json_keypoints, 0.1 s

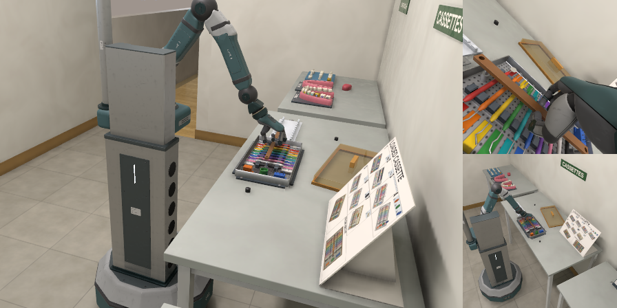R 110 -480 52, 1 -4 -100, 7 -100 4, 5, tips 18 32 107, 19 60 108, 7 44 68. Base. Camera -1333 -761 656, 87 28 -41, 33 -94 7
{"arm": {"points": [109.5, -476.0, 172.1, 109.6, -467.9, 51.7, 111.3, -492.5, 52.6], "thumb": [18.0, 32.2, 106.8], "index": [18.6, 59.8, 108.2], "middle": [6.5, 44.1, 68.0]}, "base": [0.0, 0.0, 0.000]}

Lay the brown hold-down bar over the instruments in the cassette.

{"arm": {"points": [106.8, -479.1, 171.0, 106.7, -471.3, 50.8, 107.9, -492.5, 51.3], "thumb": [18.3, 34.5, 106.1], "index": [19.0, 57.3, 107.2], "middle": [6.5, 44.2, 68.0]}}
